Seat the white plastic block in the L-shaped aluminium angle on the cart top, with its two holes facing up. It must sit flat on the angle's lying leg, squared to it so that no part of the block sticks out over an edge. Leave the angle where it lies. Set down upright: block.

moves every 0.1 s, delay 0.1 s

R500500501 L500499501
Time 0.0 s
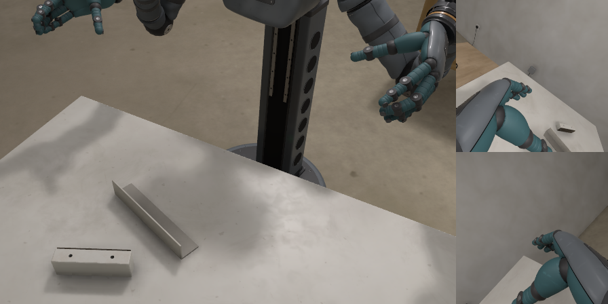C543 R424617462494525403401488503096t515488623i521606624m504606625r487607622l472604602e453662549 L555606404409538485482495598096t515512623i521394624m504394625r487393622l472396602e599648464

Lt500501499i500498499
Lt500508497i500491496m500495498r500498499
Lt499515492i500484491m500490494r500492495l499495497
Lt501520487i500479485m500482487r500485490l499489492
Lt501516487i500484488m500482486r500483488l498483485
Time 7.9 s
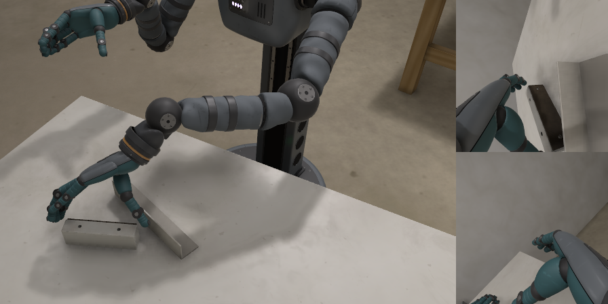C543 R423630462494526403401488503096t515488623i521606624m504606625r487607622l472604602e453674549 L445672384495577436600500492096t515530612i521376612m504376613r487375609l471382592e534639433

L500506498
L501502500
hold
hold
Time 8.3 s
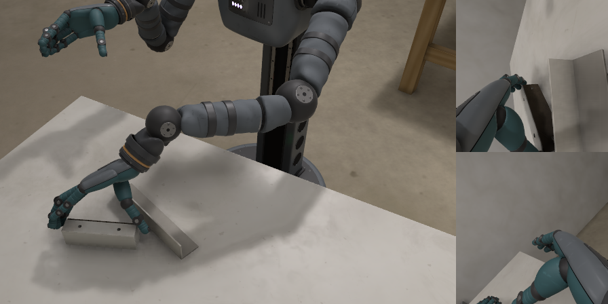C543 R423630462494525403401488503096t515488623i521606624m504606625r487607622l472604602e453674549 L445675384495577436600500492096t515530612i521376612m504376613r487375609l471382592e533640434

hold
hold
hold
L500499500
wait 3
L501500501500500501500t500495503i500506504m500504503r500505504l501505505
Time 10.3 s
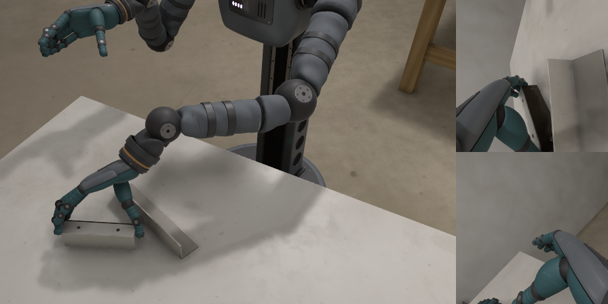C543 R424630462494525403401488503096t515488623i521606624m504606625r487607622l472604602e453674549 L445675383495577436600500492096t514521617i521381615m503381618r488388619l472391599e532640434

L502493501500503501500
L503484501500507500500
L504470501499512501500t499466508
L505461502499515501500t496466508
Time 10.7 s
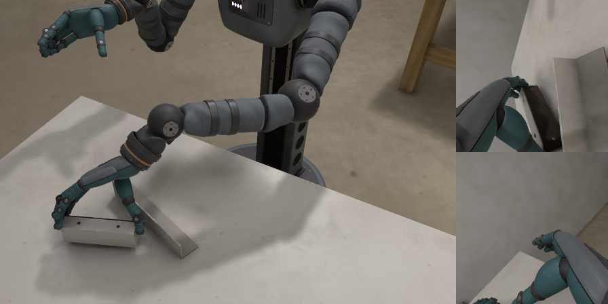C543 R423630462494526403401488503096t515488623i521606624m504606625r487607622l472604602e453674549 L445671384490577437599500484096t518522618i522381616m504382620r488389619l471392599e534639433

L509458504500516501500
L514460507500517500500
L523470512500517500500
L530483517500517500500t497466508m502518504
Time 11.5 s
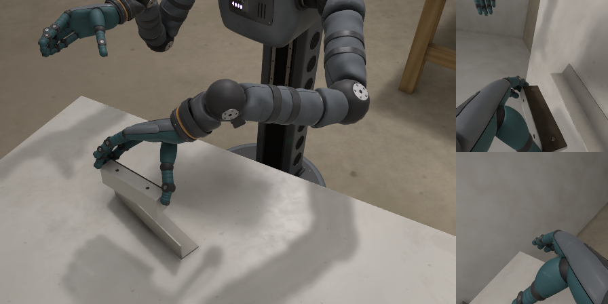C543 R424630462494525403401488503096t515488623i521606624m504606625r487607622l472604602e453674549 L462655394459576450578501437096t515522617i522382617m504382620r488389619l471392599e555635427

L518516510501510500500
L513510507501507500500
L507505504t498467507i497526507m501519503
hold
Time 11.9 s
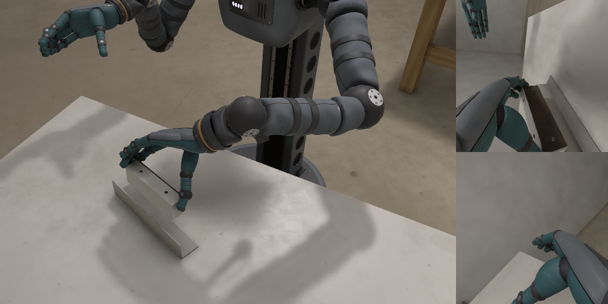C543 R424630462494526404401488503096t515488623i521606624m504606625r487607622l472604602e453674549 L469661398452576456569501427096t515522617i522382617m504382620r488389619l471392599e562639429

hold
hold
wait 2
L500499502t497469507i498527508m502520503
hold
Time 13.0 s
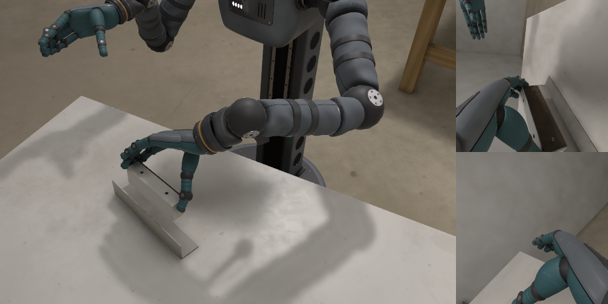C543 R424630462494525403401488503096t515488623i521606624m504606625r487607622l472604602e453674549 L469663398453577457568500427096t514522617i522382616m505382620r488389619l471392599e562639429

L495518495501502499500t498470507i497528508
L497515497
L499510499
L500506500
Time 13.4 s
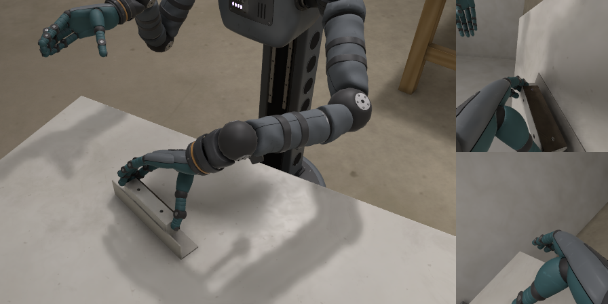C543 R424630462494526404401488503096t515488623i521606624m504606625r487607622l472604602e453674549 L467671396453578459566500425096t514522617i522382617m505382620r488389619l471392599e557641429

L500505501
L500505501
L501505501t498471507m502520504
hold
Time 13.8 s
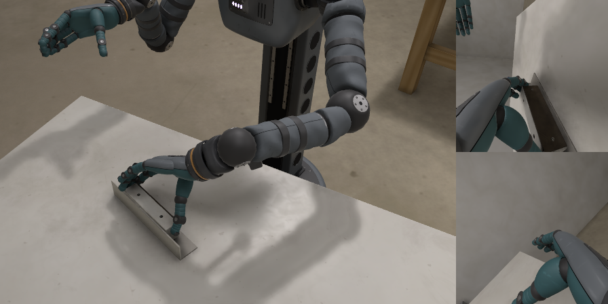C543 R424630462494526403401488503096t515488623i521606624m504606625r487607622l472604602e453674549 L466674395453578459566500425096t514522617i522382617m505382620r488389619l471392599e557643430

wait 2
Lt499485505i498514505m501510502
L501502501t501500500i500500501m500501500
Lt500501499i500499499m500499499r500499499l500499499
Lt500502499i500500499m501499499r500498499l500498499
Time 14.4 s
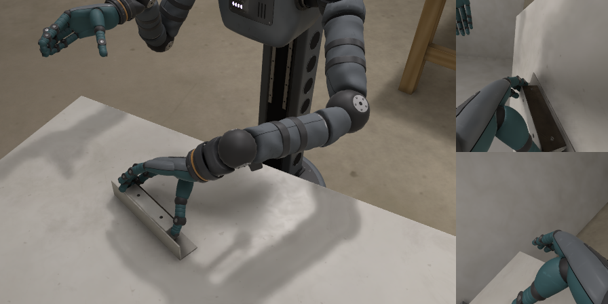C543 R424630462494526404401488503096t515488623i521606624m504606625r487607622l472604602e453674549 L466674395453578459566500425096t514522617i522379615m504380619r488389619l471392599e557643430

Lt502503498i500500499m501499499r500497498l500497498
Lt498503498i500499498m501499498r500496498l500497498
Lt499509494i500493494m500493493r500489492l499490491
Lt500511490i499491492m500491491r500486489l499489490
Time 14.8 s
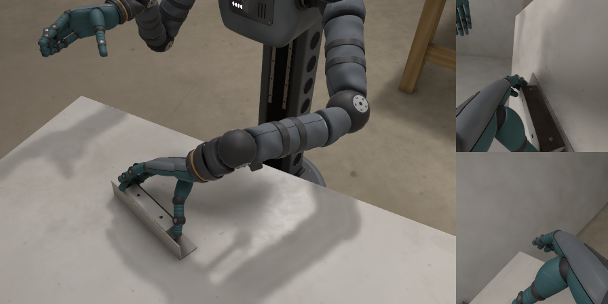C543 R424630462494526404401488503096t515488623i521606624m504606625r487607622l472604602e453674549 L466675395453578459566500425096t513526615i522377613m505378617r487384616l471388596e557643430

Lt502508492i499494495l499491491
Li499499499m499498497r500493495l499495494
Lt502500499i500501501r500497498
hold
hold
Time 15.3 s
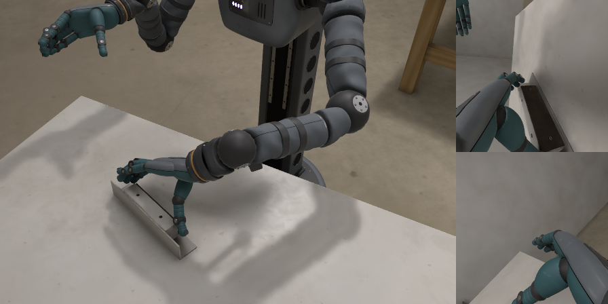C543 R424630462494525403401488503096t515488623i521606624m504606625r487607622l472604602e453674549 L466675396453578459566500425096t514536605i521371608m504371609r487370606l470378587e557643430

Lt502499501
hold
L500499500t501499501
L500498500t500499501
L500497501t500499501
L501495502
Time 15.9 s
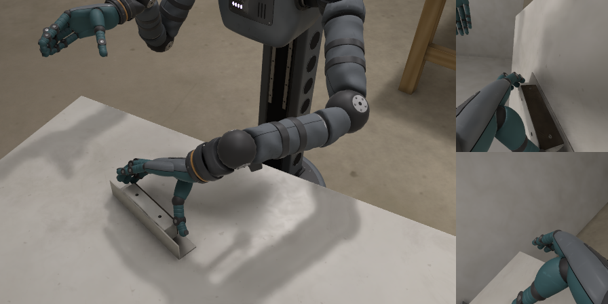C543 R424630462494526403401488503096t515488623i521606624m504606625r487607622l472604602e453674549 L466674395453578459566500425096t516536606i521371608m504371609r487370605l470378587e557643430

L501494501t499500500
L501490501
L502483502
L505472504
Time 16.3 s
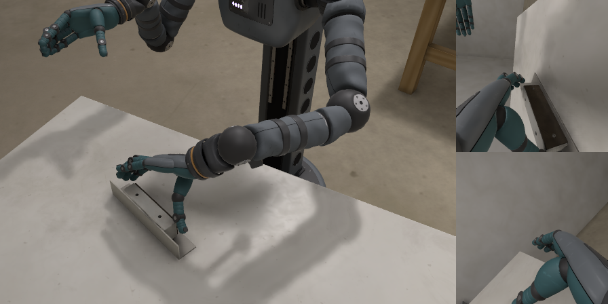C543 R424630462494526403401488503096t515488623i521606624m504606625r487607622l472604602e453674549 L466672396453578459566500425096t515535607i521371608m504371609r487370605l470378587e557642430

L508462508
L511458510
L513462511e510483494
L512470511
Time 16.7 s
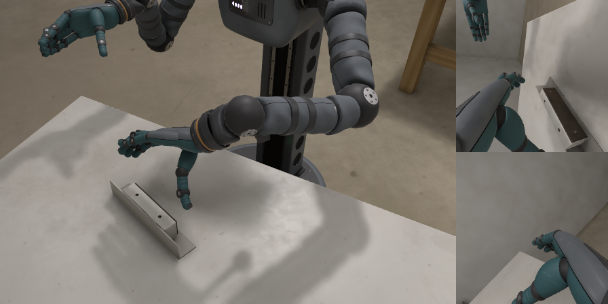C543 R424630462494525403401488503096t515488623i521606624m504606625r487607622l472604602e453674549 L469657398453578459566500425096t515535607i521371608m504371609r487370605l470378587e560637428

L510478509
L506487506
L503495503
L501499501
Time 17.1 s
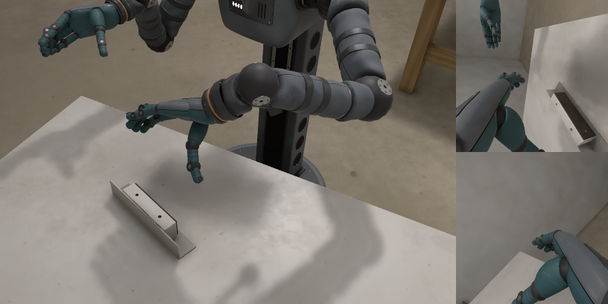C543 R424630462494525403401488503096t515488623i521606624m504606625r487607622l472604602e453674549 L474647402453578459566500425096t515535607i521371608m504371609r487370605l470377586e564632426

hold
hold
hold
hold
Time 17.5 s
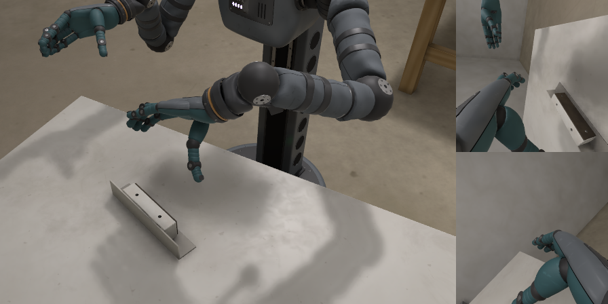C543 R424630462494526404401488503096t515488623i521606624m504606625r487607622l472604602e453674549 L474647402453578459566500425096t515535607i521371608m504371609r487370605l470377586e564632426

hold
hold
hold
hold
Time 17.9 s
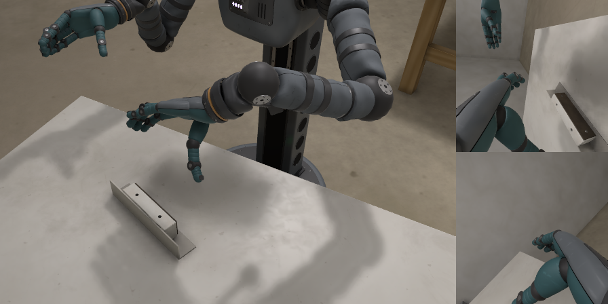C543 R424630462494526403401488503096t515488623i521606624m504606625r487607622l472604602e453674549 L474647402453578459566500425096t515535607i521371608m504371609r487370605l470377586e564632426

done
